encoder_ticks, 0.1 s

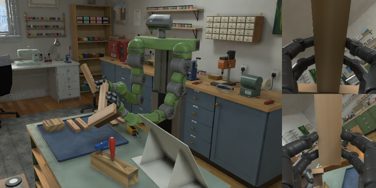R joints -10 -16 11 133 140 32 -37, 560 -174 330, 97 -7 23, 8 -81 -58, 32, tips 18 -23 145, 18 25 146, -18 25 145, -18 -23 145. L joints -18 12 3 83 -16 40 39, 654 1 310, 68 -27 68, 22 -81 -54, 42, tips 18 30 145, 18 -28 144, -18 -28 144, -18 30 145. Torso joints 681. Base. Camera 1688 1002 747, -78 -56 -28, -58 81 2
1932,1866,2170,3562,3646,2415,1631,32,18,-23,145,18,25,146,-18,25,145,-18,-23,145,1846,2186,2082,2997,1872,2506,2488,42,18,30,145,18,-28,144,-18,-28,144,-18,30,145,681,0,0,2048

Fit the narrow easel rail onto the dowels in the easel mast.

1905,1895,2109,3542,3380,2305,1716,17,18,22,115,18,-35,94,-18,-35,95,-18,34,98,1848,2188,2082,2995,1862,2511,2490,28,18,-18,118,18,32,100,-19,32,101,-17,-32,100,682,0,0,2048
